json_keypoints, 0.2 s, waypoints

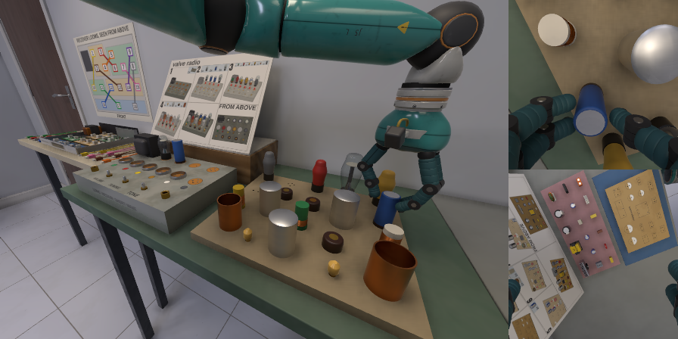R 297 -365 334, 0 1 -100, 0 100 1, 126, tips 0 -75 146, 12 74 147, -12 74 147. L 540 128 63, 1 0 -100, 9 100 0, 29, tips 0 23 144, 12 -23 146, -12 -22 146. Base. Head 49 23. Camera 169 70 236, 61 69 -39, 75 -66 0
{"right": {"points": [297.0, -365.7, 453.6, 296.9, -438.0, 333.1, 297.1, -291.9, 334.0], "thumb": [0.0, -74.9, 145.6], "index": [11.5, 73.6, 146.7], "middle": [-11.5, 73.6, 146.7]}, "left": {"points": [539.1, 127.9, 183.4, 542.3, 152.1, 63.5, 538.0, 103.7, 63.4], "thumb": [0.0, 23.0, 144.5], "index": [11.5, -23.1, 145.9], "middle": [-11.5, -22.2, 145.9]}, "base": [0.0, 0.0, 0.000], "head": [0.849, 0.400]}

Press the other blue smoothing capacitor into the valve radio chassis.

{"left": {"points": [539.3, 128.2, 180.9, 542.1, 148.5, 61.0, 538.6, 107.9, 60.9], "thumb": [0.0, 16.9, 143.3], "index": [11.5, -18.6, 145.3], "middle": [-11.5, -16.9, 145.3]}}
